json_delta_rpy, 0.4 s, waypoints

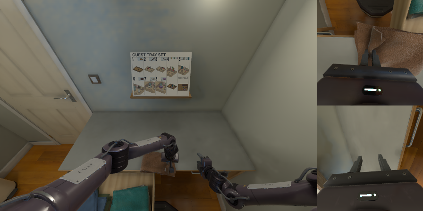R 416 -274 899, 77 5 -64, -64 -1 -77, 48. L 412 -74 834, 0 0 -100, 7 100 0, 10. Base. Head 0 43. Camera 138 -2 1653, 73 0 -68, 0 -100 0

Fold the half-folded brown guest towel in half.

{"right": {"position": {"x": 0.2, "y": -0.2, "z": 0.0}, "rotation": {"roll": 0.0, "pitch": -0.1, "yaw": 0.0}}, "left": {"position": {"x": -0.3, "y": -2.1, "z": -1.8}, "rotation": {"roll": -0.6, "pitch": 0.1, "yaw": 0.0}, "grip": 0.23}}
